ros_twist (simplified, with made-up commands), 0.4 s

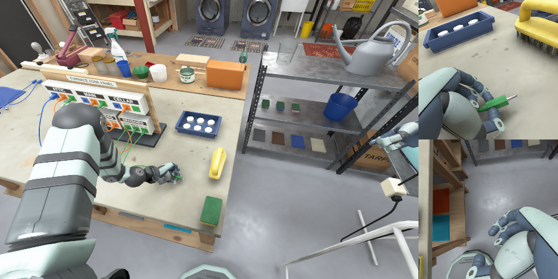R 465 -333 348, -20 79 -58, 59 -38 -72, 20, tips 14 17 90, 14 62 91, 5 37 63, -8 34 55. L 472 204 7, -2 -54 -84, -100 2 1, 3, tips 14 -27 90, 16 -47 92, 6 -38 53, -8 -36 47. Base. Head 10 49. Camera 132 13 678, 65 11 -75, 17 -99 0

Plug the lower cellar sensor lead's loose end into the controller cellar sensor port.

right_twist: {linear: {x: 0.000, y: 0.000, z: 0.000}, angular: {x: 0.00, y: 0.00, z: 0.00}}
right_gripper: {position: 0.020}
right_thumb: {thumb_x: 0.000, thumb_y: 0.000, thumb_z: 0.000}
right_index: {index_x: 0.000, index_y: 0.000, index_z: 0.000}
right_middle: {middle_x: 0.000, middle_y: 0.000, middle_z: 0.000}
right_ring: {ring_x: 0.000, ring_y: 0.000, ring_z: 0.000}
left_twist: {linear: {x: 0.000, y: 0.000, z: 0.024}, angular: {x: 0.00, y: 0.00, z: 0.00}}
left_gripper: {position: 0.000}
left_thumb: {thumb_x: 0.000, thumb_y: 0.000, thumb_z: 0.000}
left_index: {index_x: 0.000, index_y: 0.000, index_z: 0.000}
left_middle: {middle_x: 0.000, middle_y: 0.000, middle_z: 0.003}
left_ring: {ring_x: 0.000, ring_y: 0.000, ring_z: 0.000}
cmd_vel: {linear: {x: 0.000, y: 0.000}, angular: {z: 0.000}}
head: {pan: 0.00, tilt: 0.00}
